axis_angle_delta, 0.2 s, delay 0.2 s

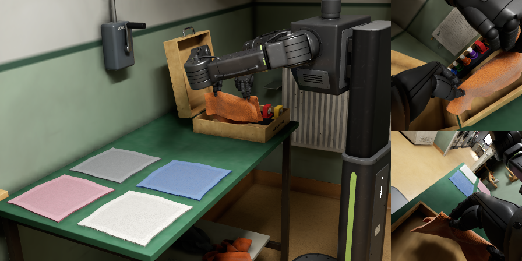R 396 1 993, 0 0 -100, -19 98 0, 1, tips 12 29 105, 21 42 105, 7 43 107, -9 36 47, -18 35 43. L 530 26 994, 1 -1 -100, -19 98 -1, 2, tips 14 -28 106, 21 -42 106, 6 -44 106, -8 -36 47, -18 -35 43. Base. Camera -709 1580 1532, 62 -71 -33, -76 -65 -4

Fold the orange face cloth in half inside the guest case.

right position: -1.2 6.2 0.5; rotation: 0.99 0.13 -0.10 0.5; gripper: 0.0; thumb: 0.2 1.7 -0.6; index: -0.3 -0.9 -0.4; middle: -0.3 -0.9 -0.5; ring: 0.0 0.0 0.0; little: 0.0 0.0 0.0
left position: -1.2 6.2 0.5; rotation: 0.63 0.77 -0.03 0.4; gripper: 0.0; thumb: -0.1 -1.8 -0.6; index: -0.3 0.9 -0.3; middle: -0.1 0.7 -0.4; ring: 0.0 0.0 0.0; little: 0.0 0.0 0.0
base: 0.0 0.0 0.0
